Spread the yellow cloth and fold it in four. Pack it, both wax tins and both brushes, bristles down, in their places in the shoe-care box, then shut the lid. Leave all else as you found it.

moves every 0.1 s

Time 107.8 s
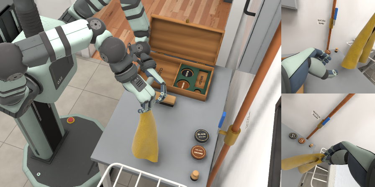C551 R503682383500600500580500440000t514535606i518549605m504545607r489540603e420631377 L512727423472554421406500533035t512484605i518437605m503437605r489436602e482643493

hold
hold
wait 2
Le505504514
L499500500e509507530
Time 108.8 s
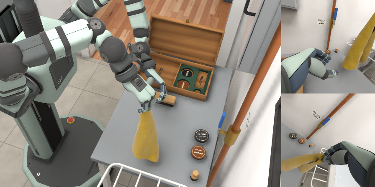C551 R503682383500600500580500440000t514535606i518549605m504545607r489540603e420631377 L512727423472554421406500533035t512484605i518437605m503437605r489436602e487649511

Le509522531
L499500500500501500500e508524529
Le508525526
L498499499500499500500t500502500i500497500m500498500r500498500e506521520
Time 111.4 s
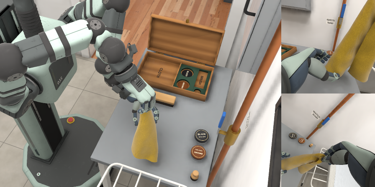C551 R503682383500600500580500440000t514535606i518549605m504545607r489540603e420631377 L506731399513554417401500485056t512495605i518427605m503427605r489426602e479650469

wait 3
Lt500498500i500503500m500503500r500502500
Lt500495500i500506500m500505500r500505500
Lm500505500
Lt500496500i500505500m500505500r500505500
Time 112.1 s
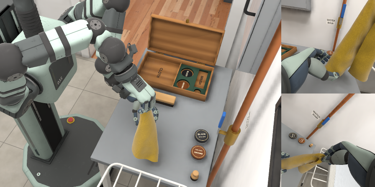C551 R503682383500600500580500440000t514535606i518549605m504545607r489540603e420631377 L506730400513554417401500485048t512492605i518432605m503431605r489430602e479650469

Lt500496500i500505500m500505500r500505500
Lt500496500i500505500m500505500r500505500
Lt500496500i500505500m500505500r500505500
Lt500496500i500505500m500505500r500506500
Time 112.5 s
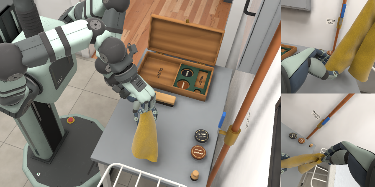C551 R503682383500600500580500440000t514535606i518549605m504545607r489540603e420631377 L506730400513554417401500485038t512487605i518437605m503437605r489436602e479650469

Lt500496500i500505500m500505500r500506500
Lt500495500i500504500m500505500r500506500
Lt500495500i500505500m500505500r500506500
Lt500495500i500505500m500505500r500506500
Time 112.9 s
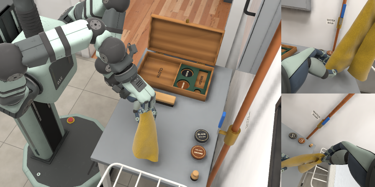C551 R503682383500600500580500440000t514535606i518549605m504545607r489540603e420631377 L506730400513554417401500485027t512482605i518443605m503443605r489444603e479650469

Lt500495500i500505500m500505500r500506500
Lt500495500i500505500m500505500r500506500
Lt500495500i500505500m500505500r500506500
Lt500495500i500505500m500505500r500506500
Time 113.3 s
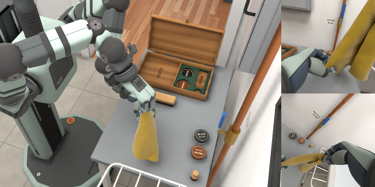C551 R503682383500600500580500440000t514535606i518549605m504545607r489540603e420631377 L506730400513554417401500485015t513477605i518449605m503449605r489451603e479650469

Lt500494500i500505500m500505500r500506499
Lt500494500i500505500m500505500r500506499
Lt500494500i500505500m500505500r500506500
Lt500494500i500506500m500505500r500505500
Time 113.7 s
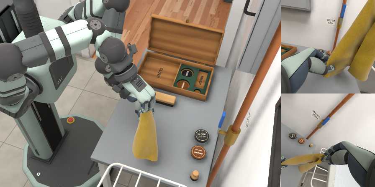C551 R503682383500600500580500440000t514535606i518549605m504545607r489540603e420631377 L506730400513554417401500485002t513470605i518455606m503455605r489458602e479650469

Lt500494500i500506499m500506500
Lt500493500i500506498m500506500
Li500504499m500503499
Lt501489497i499506498m501503498
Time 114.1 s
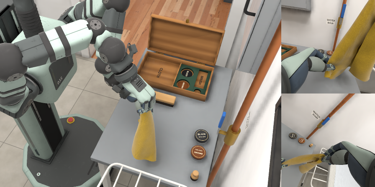C551 R503682383500600500580500440000t514535606i518549605m504545607r489540603e420631377 L506730400513554417401500485000t512469606i518458606m503459607r489461602e479650469

Lt502484495i499509496m501506497
Lt502483494i498511496
hold
hold
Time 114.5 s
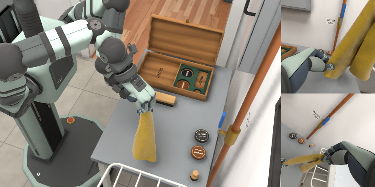C551 R503682383500600500580500440000t514535606i518549605m504545607r489540603e420631377 L506730400513554417401500485000t512468606i517457606m503460606r489461602e479650469

R498499501 L499498502502500500500
R496500501500497500500 L498497505505502500500
R492502501500494499500 L497495511508504500500
R487505500500491499500 L496493518513507500500
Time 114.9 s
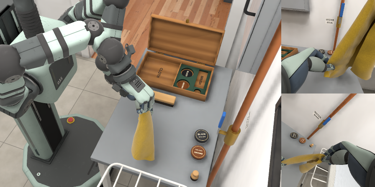C551 R502682383500600500583500444000t514535606i518549605m504545607r489540603e418631375 L505730402511559420401501487000t511469606i517458606m503460606r489461602e479647473

R483507500500488500500 L495491522518510501500
R481509501500486500500 L494490524521512501500
R481509501500486500500 L494489524522512501500
R482508501500487500500e488512473 L493489521522513500500
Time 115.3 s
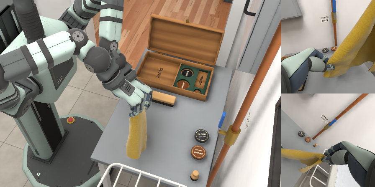C551 R495686383501600500592499460000t514535606i518549605m504545607r489540603e410633365 L503726412499579439400501503000t511469606i517458606m503460606r489461602e476640488

R482508500500489501500e492514474 L491489517521513498500
R482508499500491501500 L490489514520514496500
R482507500500492500500 L489489511520514495500
R482507501500493500500e491513481 L488489510520514494500
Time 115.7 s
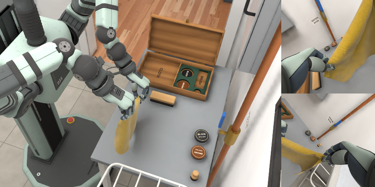C551 R487689383500600500597500474000t514535606i518549605m504544607r489540603e405638356 L499723419494594466403503524000t511469606i517458606m503460606r489461602e470634493

R482507501501493500500m500494497e494515479 L488489510519514494500
R483507500501493501500e492513483 L489490509518513495500
R486506500500494501500e491510488 L491491508516512496500
R489504501499495500500 L493494506512509497500e493498498
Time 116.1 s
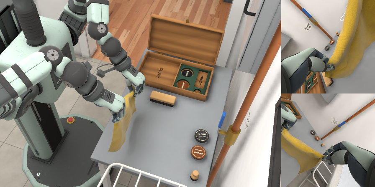C551 R480692382500600500599500483000t514538605i518550605m503540605r489540603e401643349 L495719423498600493410501543000t511469606i517458606m503460606r489461602e462630492

R493501502 L495496504507505498500e500500498
R497500502500499500500 L497498503503502499500
hold
L500499501500500500500
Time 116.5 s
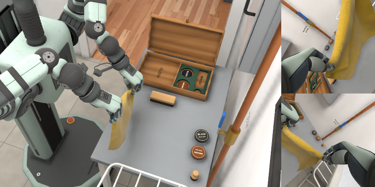C551 R479693382500600500599500486000t514538605i518550605m503540605r489540603e400644348 L493718424500600500412500547000t511469606i517458606m503460606r489461602e462630492

hold
R499499501
hold
hold
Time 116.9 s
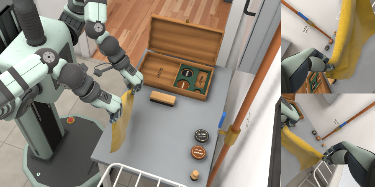C551 R479693382500600500599500486000t514538605i518550605m503540605r489540603e400644348 L494718424500600500412500547000t511469606i517458606m503460606r489461602e462630492

hold
hold
hold
hold
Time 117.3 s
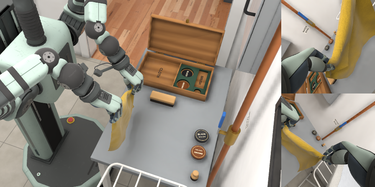C551 R479693382500600500599500486000t514538605i518550605m503540605r489540603e400644348 L494718424500600500412500547000t511469606i517458606m503460606r489461602e462630492

hold
hold
hold
hold
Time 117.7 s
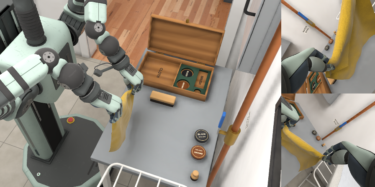C551 R479693382500600500599500486000t514538605i518550605m503540605r489540603e400644348 L494718424500600500412500547000t511469606i517458606m503460606r489461602e462630492

hold
hold
hold
hold
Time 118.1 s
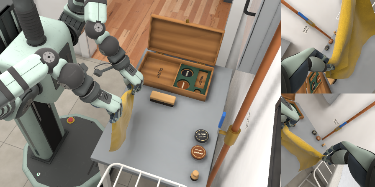C551 R479693382500600500599500486000t514538605i518550605m503540605r489540603e400644348 L494718424500600500412500547000t511469606i517458606m503460606r489461602e462630492

hold
hold
hold
R501506501 L501505500
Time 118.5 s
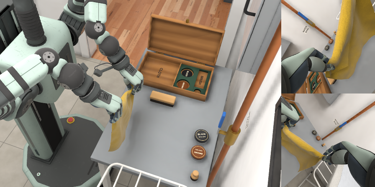C551 R479693382500600500599500486000t514538605i518550605m503540605r489540603e400644348 L494718424500600500412500547000t511469606i517458606m503460606r489461602e462630492

R503513500 L503513500
R507524498 L507523499
R510534497 L510531498
R515539496 L512534496
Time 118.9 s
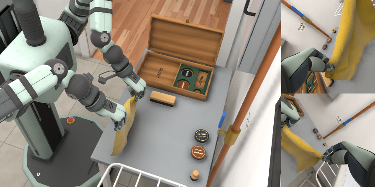C551 R482705381500600500599500486000t514538605i518550605m503540605r489540603e404647346 L497729423500600500412500547000t511469606i517458606m503460606r489461602e467633487

R518539494 L513532496
R523537492 L515527496
R528535491 L516522496
R531534490 L517520496
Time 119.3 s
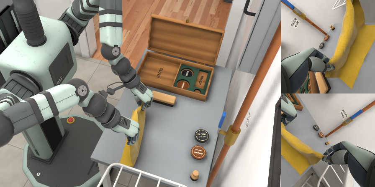C551 R493721377500600500599500486000t514538605i518550605m503540605r489540603e414652344 L504740421500600500412500547000t511469606i517458606m503460606r489461602e474640479

R532534489 L517520496
R531533489e530520499 L517518495
R531533489499500499500e529521500 L516517495
R529531490e527520502 L514514496
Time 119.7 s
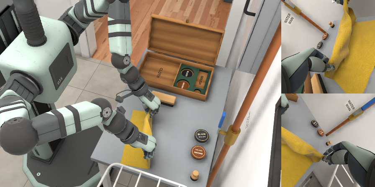C551 R507735372500600500599500486000t514538605i518550605m503540605r489540603e426659343 L511748418500600500412500547000t511469606i517458606m503460606r489461602e480647476

R528529491e525519503 L513512497
R527527491 L512510497
R526527491 L511509497
R525526491 L511509497
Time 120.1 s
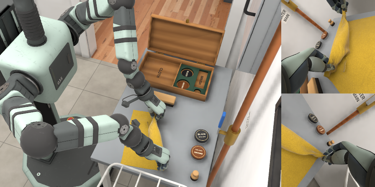C551 R519747368500600500599500486000t514538605i518550605m503540605r489540603e436667345 L517753416500600500412500547000t511469606i517458606m503460606r489461602e483652473

R524524492 L511508497
R521520493 L510507498
R518516494 L509505498
R512511496 L506504499
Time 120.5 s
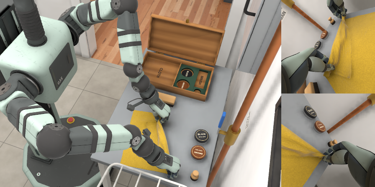C551 R528756365500600501599500486000t514538605i518550605m503540605r489540603e443673348 L521756415500600500412500547000t511469606i517458606m503460606r489461602e486655472

R507507498t500511496 L503502499
R503502499
hold
hold
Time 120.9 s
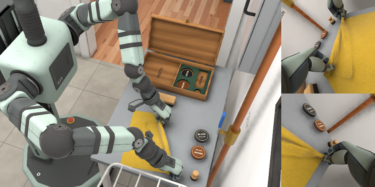C551 R529757365500600500599500486000t514538605i518550605m503540605r489540603e445675349 L522756415500600500412500547000t511469606i517457606m503460606r489461602e486656472

R499499501499500500500 L500500501500501500500
hold
hold
Ri499494498m500499499 L499499501t502483495i500510496
Rt499503498i499498499m500505500r500505500 L499498501t502490497i501504499m500499499r500495501
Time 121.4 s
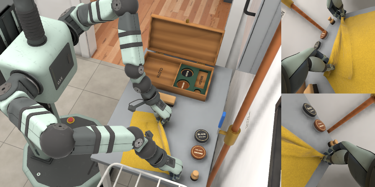C551 R529757365500600500599500486000t514538605i518550605m503540604r489540603e445675349 L522756415500600500412500547000t512469606i517458606m503460606r489461602e486656472

Rt499490500i499505500m499515502r499515501 Lt501503499i501491501m500488501r499488501
Rt499481500i500509500m499517501r500517501 Lt501512499i500484501m500479501r500481501
Rt500480500i500510500m500513500r501511499 Lt500515498i499482500m501484499r500486500
Rt500487500i500506500m501509500r501508499 Lt500512499i499488499m501490498r501492499
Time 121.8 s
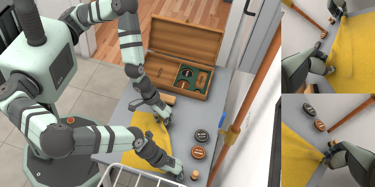C551 R529757364500600500599500486021t513524605i518558605m503556605r489556603e445675349 L522756415500600500412500547021t513477605i518444607m503443607r489445603e486656472

Lr501494499
Rr500504500 Lt500502500i500499499
Rm500501500 Lr500497500
hold
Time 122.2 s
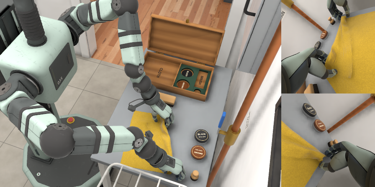C551 R529757364500600500599500486030t513518605i517561605m504561605r490561602e445675349 L522756415500600500412500547030t513482604i518439605m504439605r490439602e486656472

hold
R499498501 L499499501
L499498501
R500498501
R500497501 L500498501
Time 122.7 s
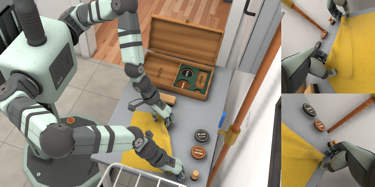C551 R529757364500600500599500486030t513518605i517561605m503561605r490561602e445675349 L522756415500600500412500547030t513482604i518439605m504439605r489439602e486656472

R501496500501500503500 L502496501501500502500
R502492498502500505500 L504492501502500505500
R504485496503500508500 L506486502503500509500
R502478496503498510500 L505479503503501510500
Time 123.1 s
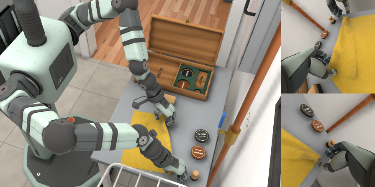C551 R530753363491600503599509486030t513518605i517561605m503561605r490561602e447673351 L524752415491600504412490547030t513482604i518439605m504439605r489439602e486655474

R491473501502494508500 L497474506502506507500
R476472506500490503500 L486474511501511502500
R461477511499485498500e467485477 L474480515500514498500e494483525
R451485515499483494500e456491469 L468487516498516495500
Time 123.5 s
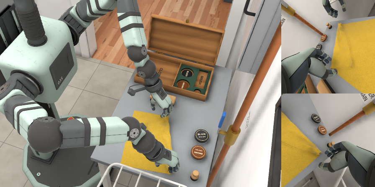C551 R519743366489599501599511504030t513518605i517561605m503561605r490561602e439666348 L517742420490599506422488561030t513482604i518439605m504439605r489439602e484648482

R446496517499483493500e453499468 L467497516497516494500
R445503517500483495500 L467504516496514495500
R446508517501484496500 L469508516496513497500
R450508516502486496500 L471508514497512498500
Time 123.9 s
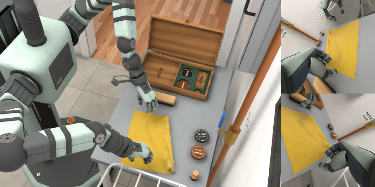C551 R496744372497600499596503527030t513518605i517561605m503561605r490561602e419667336 L504744426498600502435497576030t513482604i518439605m504439605r489439602e482644492

R462506513501490497500 L477506511498509498500
R475503509500493498500 L485503508498506498500
R487502505 L493502505
hold
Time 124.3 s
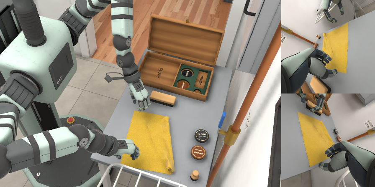C551 R487745375500600500594500535030t513518605i517561605m503561605r490561602e409671331 L498745428501600500441500581030t513482604i518439605m504439605r489439602e483644495

hold
hold
hold
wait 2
R500501501500506500500t500502500m500499500r500498500 L500501500500496500500r500502500
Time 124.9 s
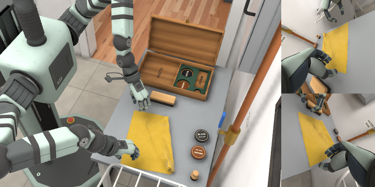C551 R487745375500600500594500535030t513518605i517561605m503561605r490561602e409671331 L498745428500600500441500581030t513482604i518439605m504439605r489439602e483644495

R501503502499513500500t500507499i500497500m500498500 L500503500500491500500t501492499i500503500m500502500
R501505502498521500500t500502500i500499500 L501505501500486500500t500498500i500501500m500501500r500501500
R502507502497527499500t500504499i500498499e528487514 L502507501500482500500t500495500i500502500m500501500
R502509503496529499500t500498500i500499500e536485519 L502509500500481499500t501487497i500507499m500504499
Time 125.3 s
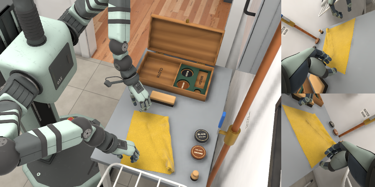C551 R488748375500600497600501507025t513522604i517559605m504559605r490559602e416667335 L499748428500600500427500568025t513479604i518441605m504440605r490441602e481643487

R502511503497527500500 L501511500500483499500t500501500i500501500m500501500
R502518502498519500500i500500501 L501517501500488500500i500499500
R501524501499510499500 L500522501499493500500
R500523501 L500522501
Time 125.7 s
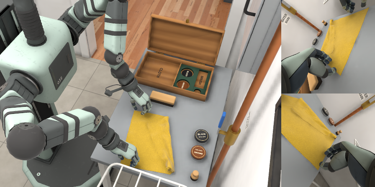C551 R489756376499600494598500479026t513520604i517558606m504559605r490559602e430665342 L500755428500600500416500554024t513478604i518442605m504442605r490441602e480647476

R499516501500501500500 L499515500
R499507501 L499507501
R498502501
hold
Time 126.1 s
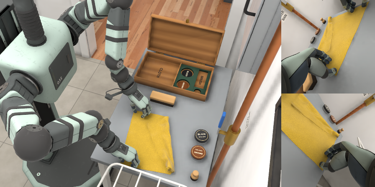C551 R489759376499600494598499478026t513520604i517558606m504559605r490559602e433667343 L500759428500600499415500553025t513479604i518442605m504442605r490441602e482650474

hold
Ri501501500 Lt500501500
hold
L499501500t499501501
Ri500501500 Li500499501m499499501
Rt500500501 L499502501
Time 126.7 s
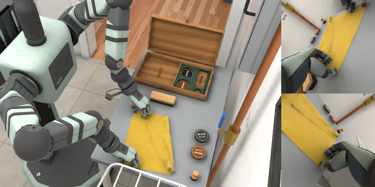C551 R489759375499600494598499478026t513520604i518559605m504559605r490559602e433667342 L500759428500600500415500553025t512479605i518442605m503442605r490441602e482650473

hold
Lt500502500
hold
Rt500499500
Lm500499500
Rt500498500 Li500498500
Rt500504500i500497500m500496500r500496500 Lt500496500i500504500m500504500r500503500
Rt500505500i500495500m500495500r500495500 Lt500495500i500506500m500505500r500505500
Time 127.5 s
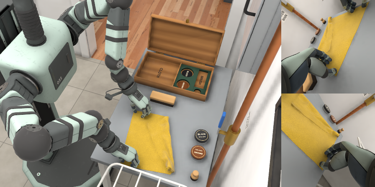C551 R489759376499600494598500478023t512521605i518558605m504557606r490557602e433667343 L500759428500600499415501553023t512479605i517443606m503443605r490442602e482650474

Rm500495500r500495500 Lt500495500m500505500r500505500
Rt500506500i500495500m500494500r500494500 Lt500495500i500506500m500505500r500505500
Rt500506500i500495500m500494500r500495500 Lt500495500i500506500m500505500r500505500
Ri500495500m500494500r500494500 Lt500495500i500506500m500505500r500505500
